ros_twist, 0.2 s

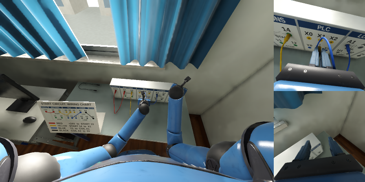R 542 -350 303, 63 -52 -58, -64 -77 0, 60. L 568 -94 147, 80 -14 -59, -17 -99 0, 11. Base. Camera 105 -4 847, 61 -3 -79, -5 -100 0

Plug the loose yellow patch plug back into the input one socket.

right_twist: {linear: {x: 0.000, y: 0.000, z: 0.000}, angular: {x: 0.00, y: 0.00, z: 0.00}}
right_gripper: {position: 0.060}
left_twist: {linear: {x: 0.045, y: -0.004, z: 0.004}, angular: {x: 0.00, y: 0.04, z: 0.00}}
left_gripper: {position: 0.000}
cmd_vel: {linear: {x: 0.000, y: 0.000}, angular: {z: 0.00}}
